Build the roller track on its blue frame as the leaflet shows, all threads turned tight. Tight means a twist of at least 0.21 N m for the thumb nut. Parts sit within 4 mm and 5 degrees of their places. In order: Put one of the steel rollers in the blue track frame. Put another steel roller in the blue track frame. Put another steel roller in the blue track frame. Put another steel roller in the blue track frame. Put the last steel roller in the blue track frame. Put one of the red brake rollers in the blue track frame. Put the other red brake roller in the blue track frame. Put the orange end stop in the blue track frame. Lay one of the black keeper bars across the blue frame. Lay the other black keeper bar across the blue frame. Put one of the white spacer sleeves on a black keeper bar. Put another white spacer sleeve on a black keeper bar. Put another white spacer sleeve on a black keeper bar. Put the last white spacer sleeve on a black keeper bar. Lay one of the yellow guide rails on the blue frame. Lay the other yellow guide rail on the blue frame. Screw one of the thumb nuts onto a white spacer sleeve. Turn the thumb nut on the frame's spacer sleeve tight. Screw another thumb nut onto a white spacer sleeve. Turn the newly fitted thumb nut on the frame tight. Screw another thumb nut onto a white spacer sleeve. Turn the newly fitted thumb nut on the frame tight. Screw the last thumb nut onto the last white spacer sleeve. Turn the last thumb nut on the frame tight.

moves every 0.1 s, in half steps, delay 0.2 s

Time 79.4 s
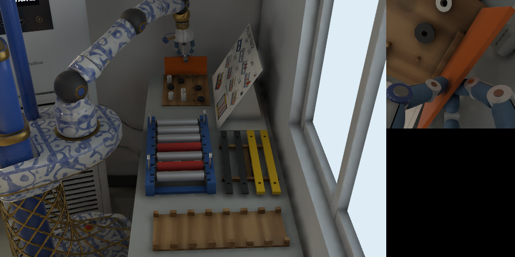C534 R492738736509600501499500600004t500489646i507506645m493506644e445667667

R486440400i494494496m507494496
R486448395
R487450392497500502500
R487450392
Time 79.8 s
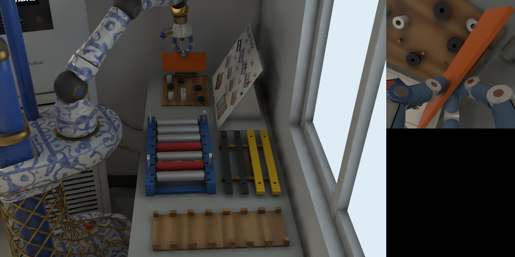C534 R490727718508600501498500600004t500489647i507506644m493506644e441646651

R487452392
R487452392497498502500
R489454391
R490458390
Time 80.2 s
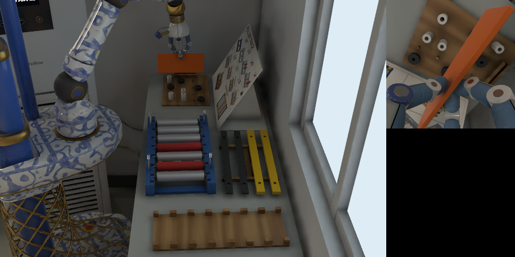C534 R487717695508600500498501600003t500488647i506506644m494506644e433631635

R491462388497500502500
R493468387
R495472386497500502500
R495478383497498502500
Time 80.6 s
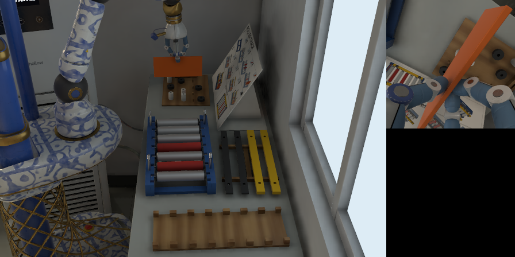C534 R485709669507600499497501600003t500488647i506506644m494506644e422623621

R496484385
R498490384497500502500
R500494383497500502500
R501498382
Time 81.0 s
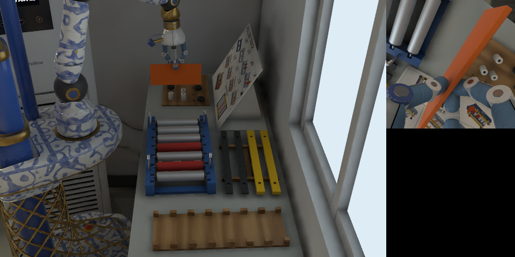C534 R484706645507600498497502600003t500488647i506506644m494506644e411619613

R501498382497500502500
R501498382
R501498382497498502500
R500498383
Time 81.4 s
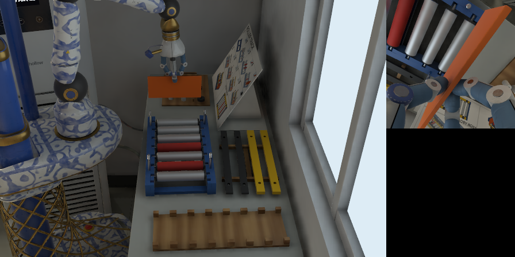C534 R484706623506600497497503600003t500488647i506506644m494506644e404618608

R500498383
R501500382
R501500382497500502500
R501502382
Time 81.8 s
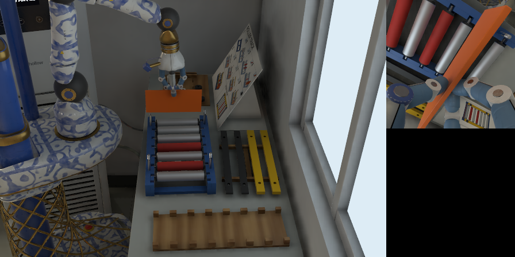C534 R483706596505600497496503600003t500488647i506506644m494506644e403618606

R504506382
R507516383497500502500
R512526387
R516540394
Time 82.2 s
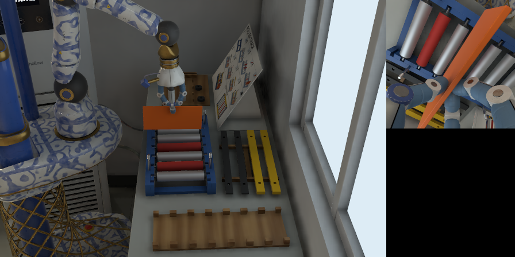C534 R484708574504600496496504600003t500488647i506506644m494506644e409619603

R521556403497498499500
R527568413
R527574427
R522566446497500499500
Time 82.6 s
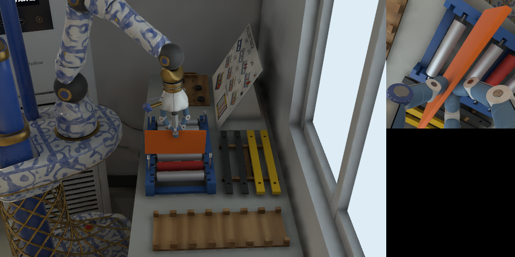C534 R487719554504600495495505600003t500488647i506506644m494506644e423622598

R514550469
R507530489
R503514498
hold
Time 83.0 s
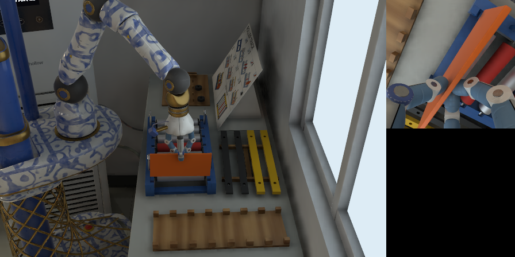C534 R490730546504600494495506600003t500488647i506506644m494506644e432627593

hold
R500498500
R498498501498500501500
R498500501495502503500
R499506503493502504500
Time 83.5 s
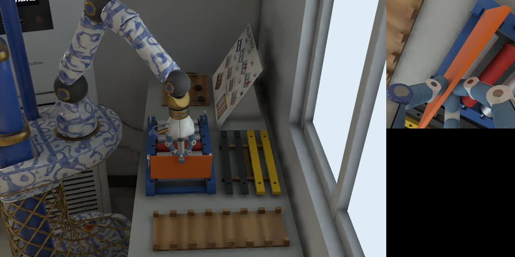C534 R491730546504600494495506600003t500488647i506506644m494506644e432627593

R503512501
R505518501
R504518500499500498500
R501522502500500496500
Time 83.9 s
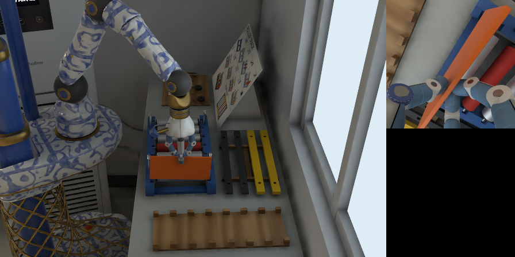C534 R491732546502600490495510599003t500488647i506506644m494506644e434627594

R496526500500500493500
R493532500500500493500
R493530500
R496524500501500497500
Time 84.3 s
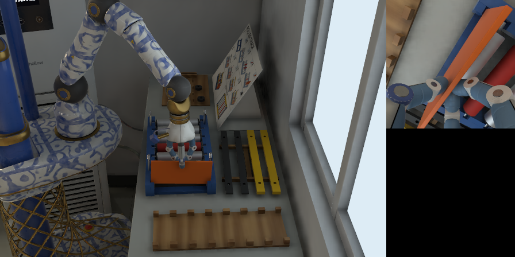C534 R490738546506599490496510599003t500488647i506506644m494506644e435628593

hold
hold
hold
hold
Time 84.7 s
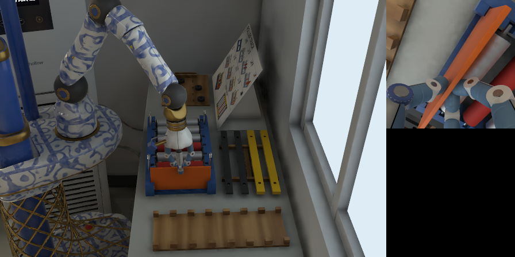C534 R490741546507599491496510599003t500488647i506506644m494506644e436628592

R500500500t500507496i496496497m504496497
Rt500503499i498498499m502498499
Rt500499500i501500500m499500500
Rt500499500i501501500m499501500
Rt500499500i502501500m498501500
Rt500498500i502501500m498501500
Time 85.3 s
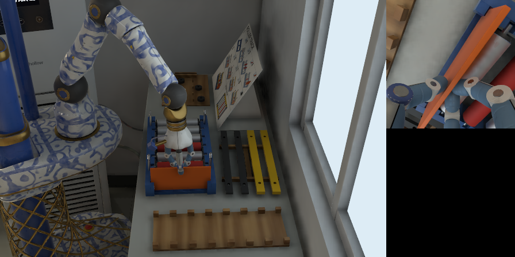C534 R490741546507599491496510599007t500486647i508507645m493507645e436628592

Rt500495499i505502500m495502500
Rt500490499i511505501m489505501
Rt500487500i514507502m485507502
hold
Rt500495500i507503501
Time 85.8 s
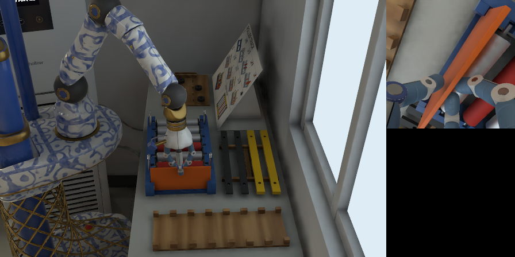C534 R490741546507599491496510599022t500479646i515510645m486510645e436628592

hold
R500498500i502500500m498500500
R500484500
R502468503500502500500
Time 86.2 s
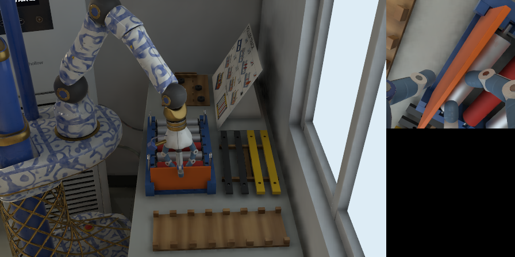C534 R490741546507599491496510599040t500472647i524514646m476515646e436628592

R518462527500518500500
R536464555503538501500
R551478577503552501500
R558496585504558500500
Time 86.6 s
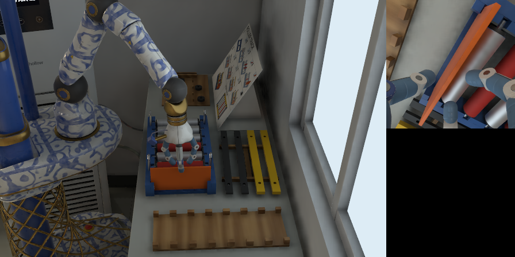C534 R492735550506599490505509599041t500471647i524514646m475514646e434627596

R559512586504558500500
R555522584504556500500
R551526581506560499500
R552528579506568499500
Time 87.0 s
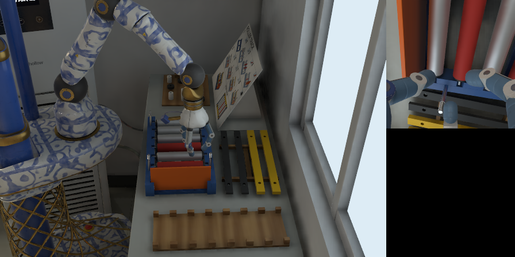C534 R505735569502600491548507588041t500471647i525514646m475514646e441630604

R553532580506572499500
R555536584506572499500
R556536586506570499500
R556536586504566500500
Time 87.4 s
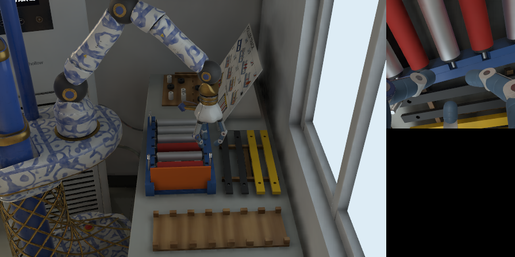C534 R516742586499600495584504554041t500472647i525514646m475514646e451637613

R552534579504560500500
R546530568503554498500
R533522550503540498500
R521514532503526498500
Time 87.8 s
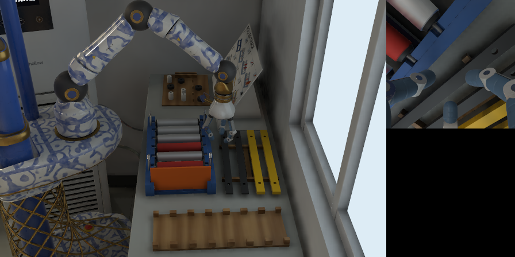C534 R526748601497600498598503517041t500472647i525514646m475514646e460647621

R511506515503514498500
hold
hold
hold
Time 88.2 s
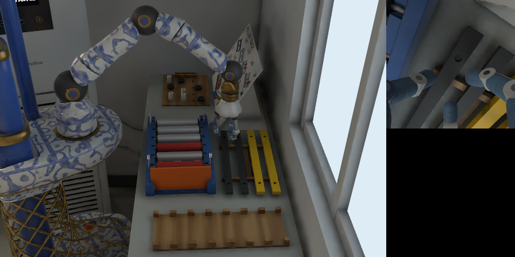C534 R531751607498600500600502500041t500471647i525514646m475514646e462650623

hold
hold
R499498498
hold
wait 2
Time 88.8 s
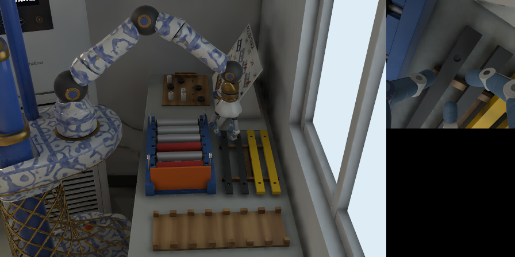C534 R530751607498600500600502500041t500471647i525514646m475514646e461650623

R503500485499500503500
R502500464
R506504434499500505500
R505504412500500507500
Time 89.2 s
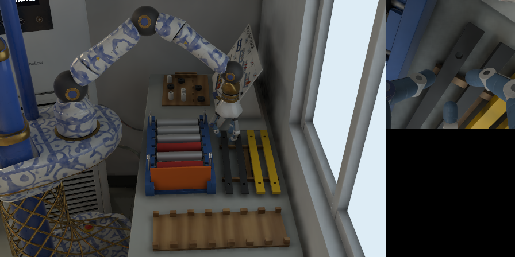C534 R531751602497600500600503500041t500471647i525514646m475514646e463651621

R505508407500498507500
R501512417
R499522443
R497532467
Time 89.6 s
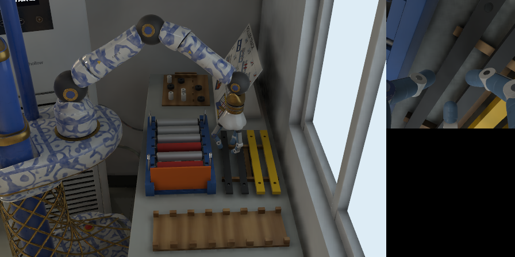C534 R531753584492600500600508501041t500471647i525514646m475514646e467655612

R498534488
R498528497
R498516501
hold
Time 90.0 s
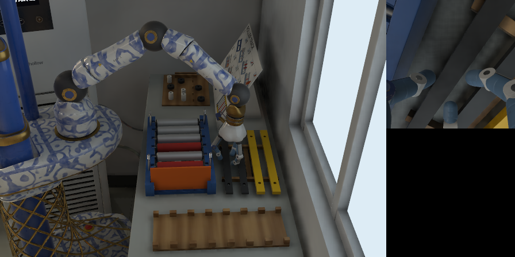C534 R531760581492600499600508501041t500471647i525514646m475514646e469658610

R500500500
hold
Rt500503500i498499500m502499500
Rt500505500i496498500m504498500
Rt500505500
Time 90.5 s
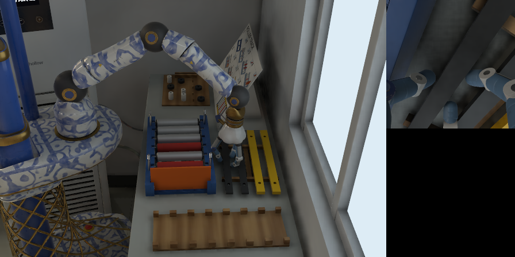C534 R531760581493600499600507501040t500472647i524514646m475514646e469658610

Rt500505500i496498500m504498500
Rt500501500i499499500m501499500
Rt500504498i495497498m505497498
R500496500t500505497i494496497m506496497
R500482500t500507497i493495497m507495497
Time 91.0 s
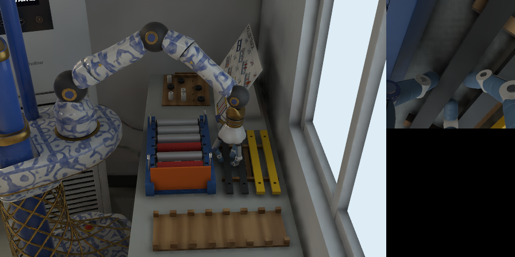C534 R531760581493600499600507501033t500476647i521513647m479513647e469658610

R500458500i496495498m504496498
R496426500t500506498i496496498m504496498
R489402501e467454510
R471394505e452440513
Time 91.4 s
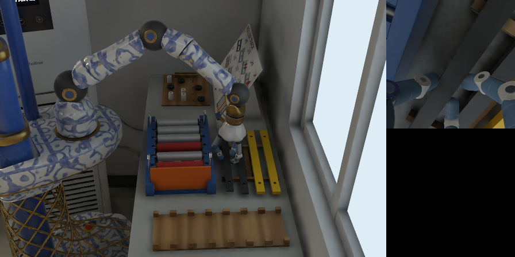C534 R531754581493600499600507501028t500477646i518512645m482512645e467654610

R449402508499498498500e439430514
R420432509
R399464512499498498500
R386486514500496500500
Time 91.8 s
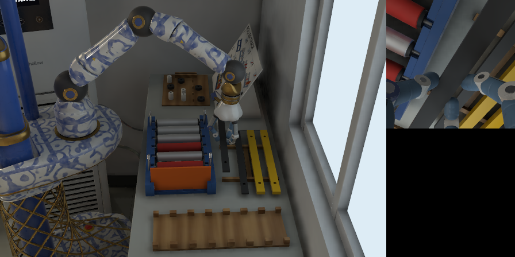C534 R523734582495600499600505502027t500477646i517512645m483512645e454640613

R383494516500496500500
R383496516500498500500
R383494516499498498500
R383494514
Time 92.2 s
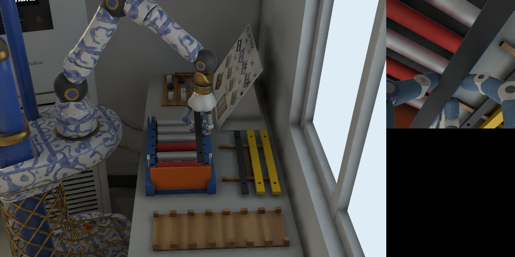C534 R497730586497600499600503503027t500477646i517512645m483512645e434626613

R383496514500498500500
R391500514500498500500
R404504513500498500500
R435512507500498500500
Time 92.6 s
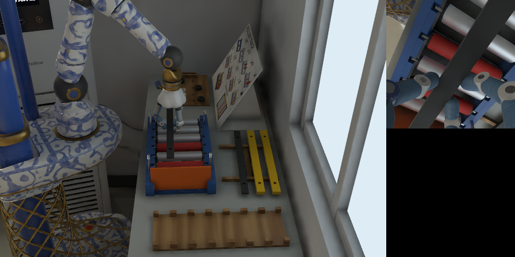C534 R476730589499600499600502505027t500477646i517512645m483512645e411619606

R468518504
R488514502
hold
hold
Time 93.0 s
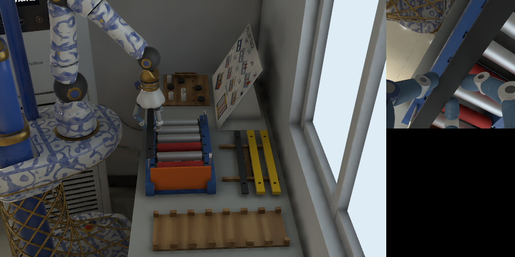C534 R465732590499600499600501506027t500477646i517512645m483512645e403618603

hold
R500504500501502502500
R501508502502502503500
R501512502
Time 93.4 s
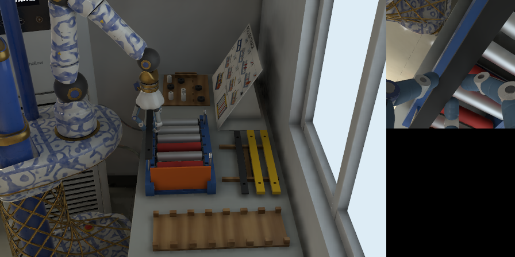C534 R464733591499600499600501506027t500477646i517512645m483512645e404618603

R498512501
R498510501
R500508500
hold
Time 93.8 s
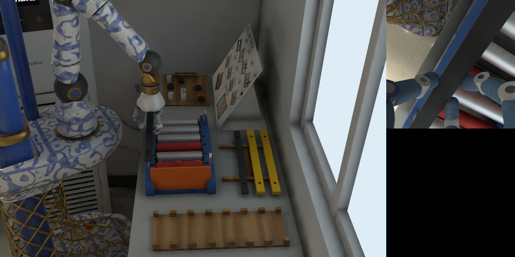C534 R464735591497600500600503505027t500477646i517512645m483512645e407618605

R500502500
hold
hold
hold
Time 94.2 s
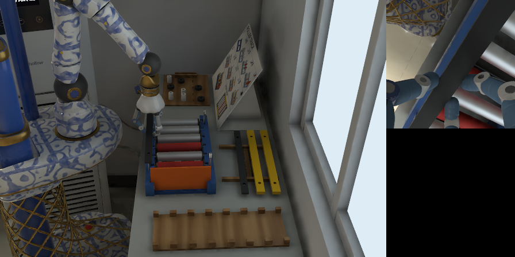C534 R464736591497600500600503505027t500477646i517512645m483512645e407618605

hold
R500500500502500503500
R500504500502500508500
R502506499502500512500
R503508501502500515500
R503512501501500511500
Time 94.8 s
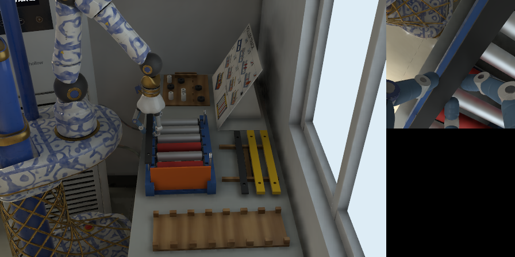C534 R464737591494600501600506505027t500477646i517512645m483512645e411619607

R500516500
R499512498
hold
hold
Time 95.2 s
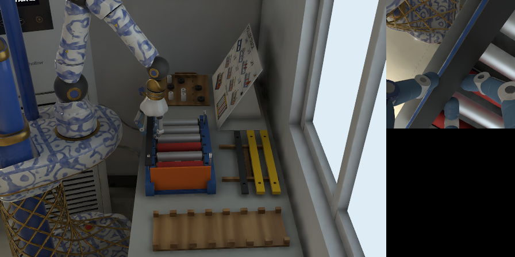C534 R464739591488599502599512505027t500477646i517512645m483512645e417620609

hold
R501512502
R501524502
R500534500
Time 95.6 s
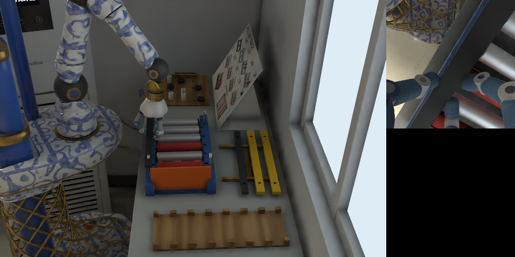C534 R464741591488599502599512505027t500477646i517512645m483512645e418620609

R498538501
R498532501
R500520500
R500508500
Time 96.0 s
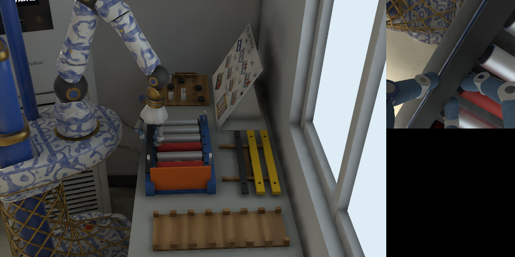C534 R464748591488599502599512505027t500477646i517512645m483512645e425623611

R500502500
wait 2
Rt500503499i499498499m501498499
Rt500501500i499500500m501500500
Rt500499500i501500500m499501500
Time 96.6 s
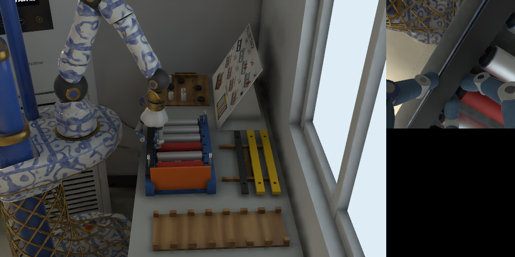C534 R464749591488599502599512505027t500476646i517512645m483512645e426623611

Rt500498500i502501500m498501500
Rt500498500i503501500m497501500
Rt500497500i503501500m497501500
R500500500i504501501m496501501
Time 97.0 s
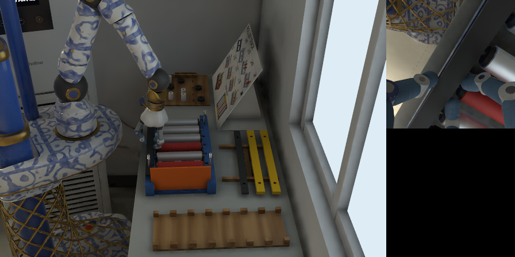C534 R464749591488599502599512505030t500474647i518513645m482513645e426623611

Ri504501501m496501501
R500490500i504501501m496501501
R500472500
R513464495500510500500
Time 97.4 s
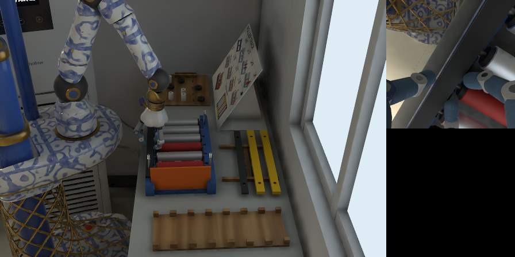C534 R464748591488599502599512505038t500472647i522514646m477514646e425623611

R540472489498528501500
R558486485497550502500
R561494486496568500500
R561496486496578500500e552524523
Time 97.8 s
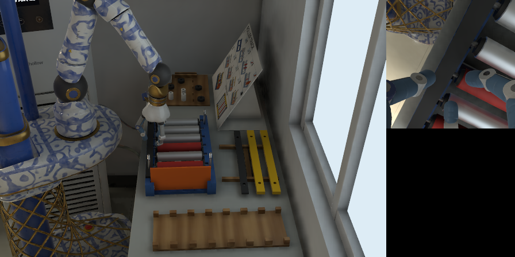C534 R471743589488599503598513486040t500472647i524514646m476514646e426623612

R566498483496582500500
R572500482494582501500
R573500479494582501500
R575502478495582499500
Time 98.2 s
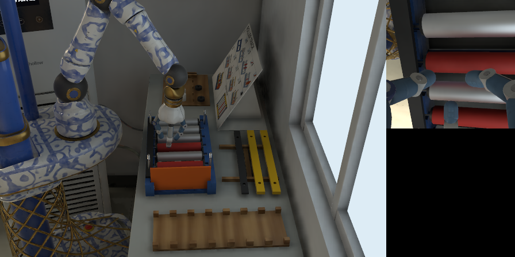C534 R483742586489599506579512439040t500472647i524514646m476514646e438629616

R577504474495582499500
R575506471495582499500
R573508470496580500500
R569508467496582500500
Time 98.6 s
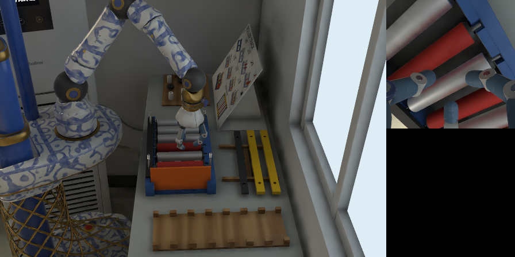C534 R499743581492599507531509405040t500472647i524514646m476514646e451638619

R566510467493582500500
R562510467493582500500
R561512465495582499500
R562512463495582499500
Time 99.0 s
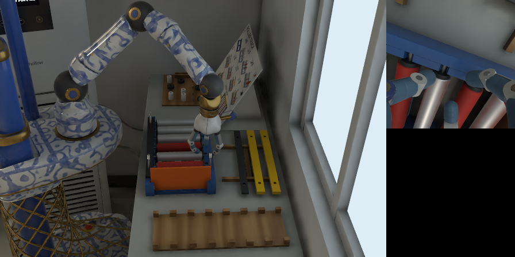C534 R515745573496600506466504406040t500472647i524514646m476514646e462649619

R561514461494582501500
R561514461494582501500
R561516458495582499500
R560516456495578499500
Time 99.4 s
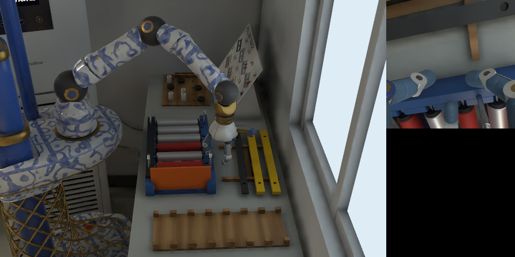C534 R526747567498600504424501436040t500472647i524514646m476514646e471661615

R557514458495574499500
R546512467495560499500
R531506478496542500500
R516502488497524499500
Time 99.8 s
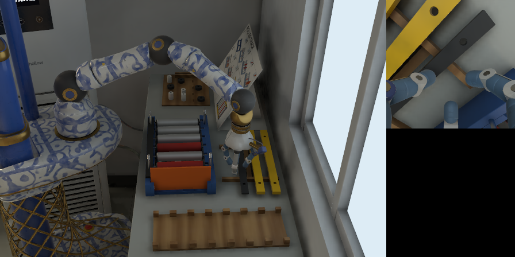C534 R540750558499600501401499489040t500472647i524514646m476514646e477674607

R507502496499510498500
hold
hold
hold
